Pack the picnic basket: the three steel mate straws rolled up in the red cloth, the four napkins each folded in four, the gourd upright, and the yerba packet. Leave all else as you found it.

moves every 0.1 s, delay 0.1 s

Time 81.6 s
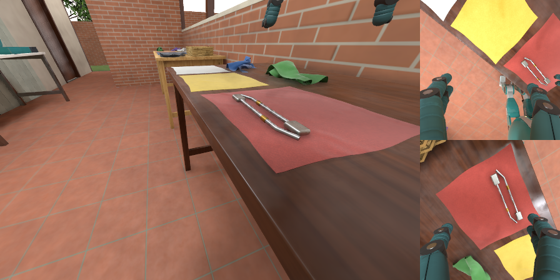C534 R541491318500600500401500516127t500426646i512573647m488573647e591448265 L482470355500600499582500443126t500575645i512426647m488426647e418445335 E534534

R527496479500513500500t500502501i500498501m500498501e527484477
R534496473500516500500t500506502i500495502m500496502e533485470
R537496470500518501500t500504500i500496500m500496500
R537497470499518501500t500506499i500493499m500493499
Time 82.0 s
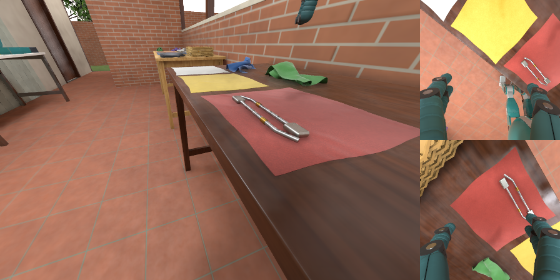C534 R552490310500600501406500534123t500430647i512570648m488570648e602444255 L482471355500600499582500443126t500575645i512426647m488426647e418445335 E534534

R536495471499518500500t500500499i500502499m500502499
R537496470500518500500t500503500i500499500m500499500
R537497470500518500500t500504499i500496499m500497499
R537497471499518500500t500510499i500489499m500490499e521496459
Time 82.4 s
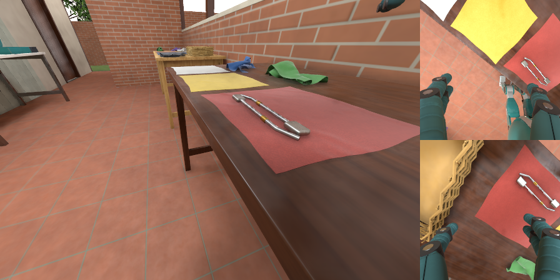C534 R568488297500600501419499559116t500434646i512566647m488567647e615444239 L482471355500600499582500443126t500575645i512426647m488426647e418445335 E534534

R537497471499518500500t500509499i500490499m500490499e518495459
R536497471499517500500t500499500i500500501m500500501e515496459
R536498470500517500500t500502501i500498501m500498501e513497456
R536499470500518500500t500501500i500492500m500491500e510497456
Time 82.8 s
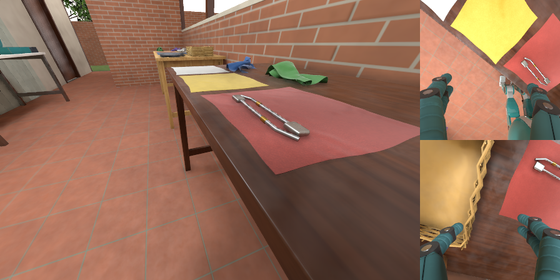C534 R585487283500600500438500579097t500443646i512556647m488557647e624442221 L482471355500600499582500443126t500575645i512426647m488426647e418445335 E534534

R537498470499518500500t500510499i500490499
R537499470499518500500t500510499i500490499m500490499
R536500470500518500500t500509500i500495500m500496500
R536500471500518500500t500506500i500494500m500495500
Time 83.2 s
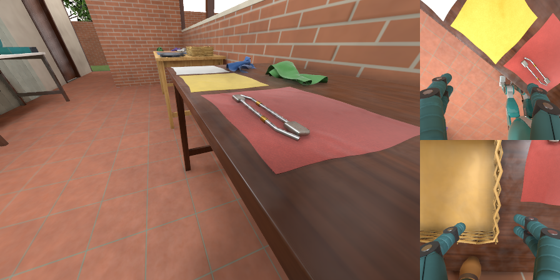C534 R601486270499600500462500593082t500450645i512548646m488549647e627441201 L482471355500600499582500443126t500575645i512426647m488426647e418445335 E534534

R536500470499518499500t500505500i500495500m500495500
R536500469499518499500t500506500i500495500m500495500
R536500468500517500500t500501500i500496500m500495500
R536500467500517500500t500504500i500496500m500495500
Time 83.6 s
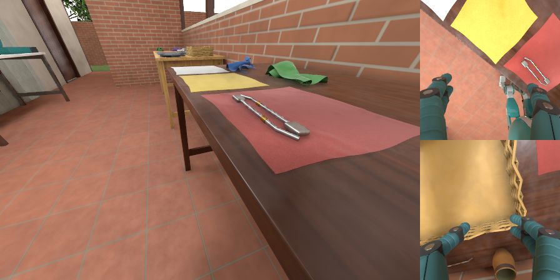C534 R617486257500600500489500599069t500457645i512542646m488543647e626440183 L482471355500600499582500443126t500575645i512426647m488426647e418445335 E534534

R535501467500518500500t500502500i500498500m500498500
R535501467500518500500t500507500i500496500m500496500
R536501467500518500500t500501500i500499500m500499500
R536502468500518500500t500504500i500496500m500496500
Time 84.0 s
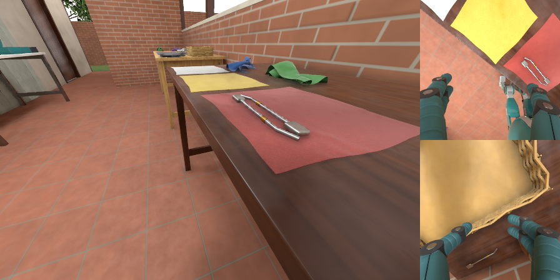C534 R633487242499600500516500599061t500461645i512538646m488539647e621438168 L482471355500600499582500443126t500575645i512426647m488426647e418445335 E534534

R536502469500517499500
R536502469499517499500i500498500m500498500
R536502470499518500500t500506499i500496499m500495499
R536502472500518500500t500501500i500499500m500499500
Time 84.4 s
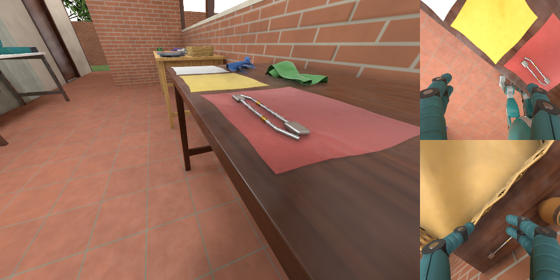C534 R649487228500600500542500591055t500464645i512535646m488536647e617436160 L482471355500600499582500443126t500575645i512426647m488426647e418445335 E534534

R536502474500518499500t500504500i500497500m500497500
R537504476500518499500t500501501i500497501m500497501
R538506479500517500500t500502500i500498500m500498500
R539510480500517500500t500506499i500496499m500495499
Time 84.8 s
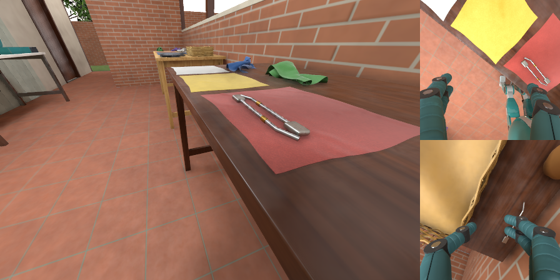C534 R665489216500600500566500575048t500468645i512532646m488533647e616436159 L482471355500600499582500443126t500575645i512426647m488426647e418445335 E534534

R539517482500517499500t500501500i500499500m500499500
R538523485500516499500t500499500
R538526487499515500500
R536527489499514500500e514515528
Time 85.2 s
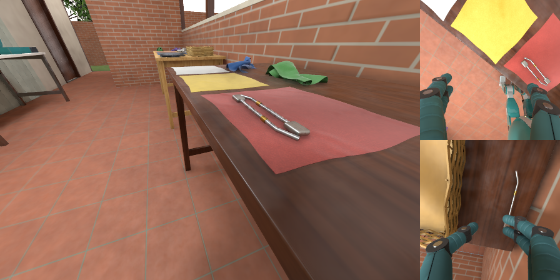C534 R682496208499600501583500556043t500470645i512530646m488530647e620440166 L482471355500600499582500443126t500575645i512426647m488426647e418445335 E534534

R529524492500511499500
R521515495500508498500
R510509496
hold
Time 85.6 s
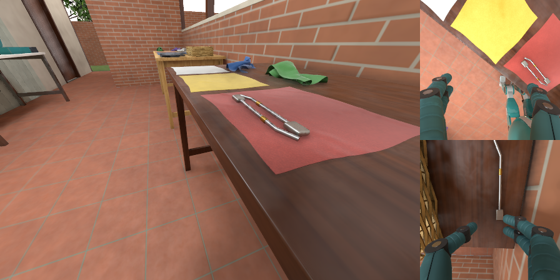C534 R695506204500600500591500541045t500469645i512530646m488531647e626446176 L482471355500600499582500443126t500575645i512426647m488426647e418445335 E534534

R500500500500500500500
hold
hold
hold
hold
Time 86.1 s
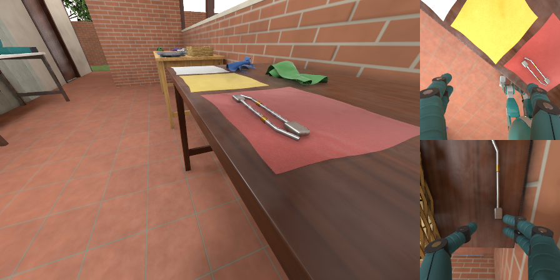C534 R696506204500600500592500540045t500469645i512530646m488531647e626447177 L482471355500600499582500443126t500575645i512426647m488426647e418445335 E534534

R501501500
R502503501
R503504501
R503505501
R503505501
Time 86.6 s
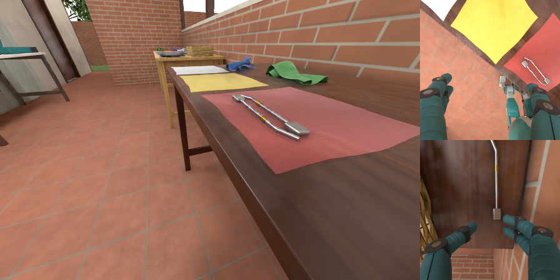C534 R697508204500600500592500540045t500469645i512530646m488531647e626447178 L482471355500600499582500443126t500575645i512426647m488426647e418445335 E534534

R503505501
R502505501
R502505501
R502505501
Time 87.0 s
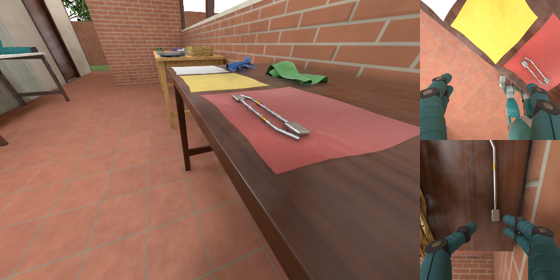C534 R698510204500600500592500540045t500469645i512530646m488531647e627449180 L482471355500600499582500443126t500575645i512426647m488426647e418445335 E534534

R502505501
R502505501500501500500
R502505501
R502505500
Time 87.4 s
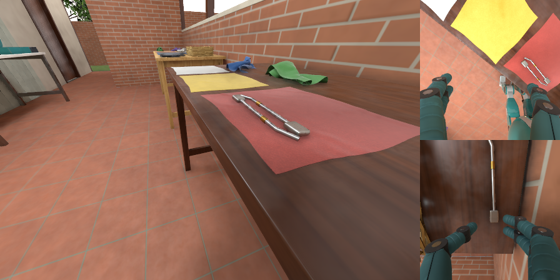C534 R699512205500600500592500539045t500469645i512530646m488531647e627450182 L482471355500600499582500443126t500575645i512426647m488426647e418445335 E534534

R502505500
R501506500
R500506501
R500505501
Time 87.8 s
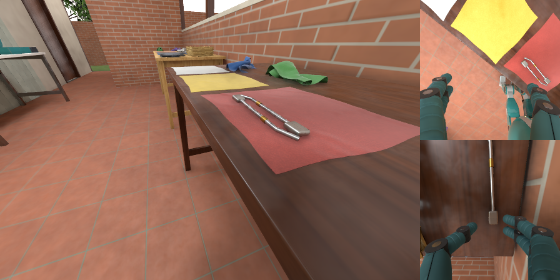C534 R699515205500600500592500539045t500469645i512530646m488531647e628452183 L482471355500600499582500443126t500575645i512426647m488426647e418445335 E534534

R501505500
R501506500
R500506500
R500505500
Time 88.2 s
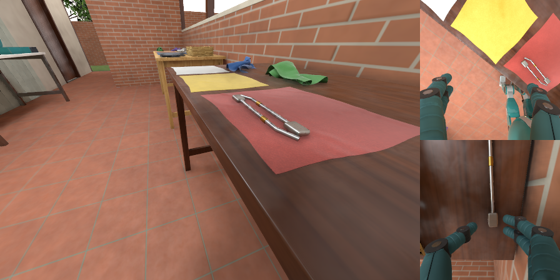C534 R700517205500600500592500539045t500469645i512530646m488531647e628453184 L482471355500600499582500443126t500575645i512426647m488426647e418445335 E534534

R501505500
R501506500
R500506500
R500506500
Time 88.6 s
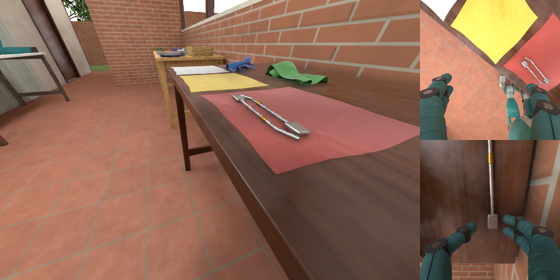C534 R700520205500600500592500539045t500469645i512530646m488531647e628454184 L482471355500600499582500443126t500575645i512426647m488426647e418445335 E534534

R500504500
hold
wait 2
R500501500
R500502500
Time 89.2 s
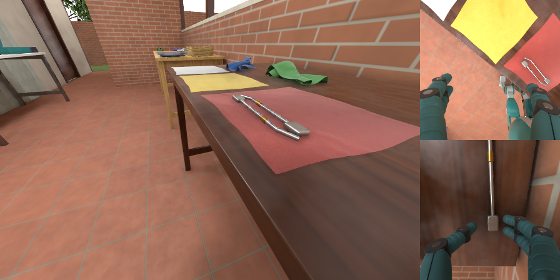C534 R700521205500600500592500539045t500469645i512530646m488531647e628455184 L482471355500600499582500443126t500575645i512426647m488426647e418445335 E534534

R500503500
R500503500
R500503500
R500503500
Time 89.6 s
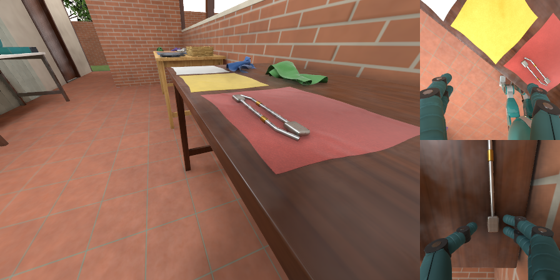C534 R700522205500600500592500539045t500469645i512530646m488531647e628455184 L482471355500600499582500443126t500575645i512426647m488426647e418445335 E534534

R499504499
R499504499
R500503500
R500504500
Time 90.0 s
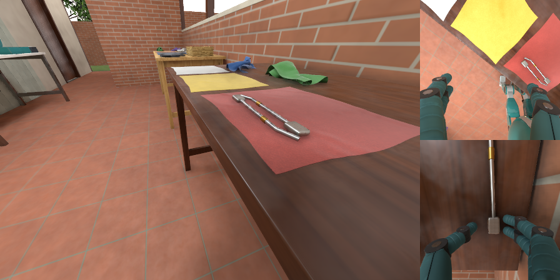C534 R699523205500600500592500539045t500469645i512530646m488531647e628456183 L482471355500600499582500443126t500575645i512426647m488426647e418445335 E534534

R500500500
hold
hold
hold
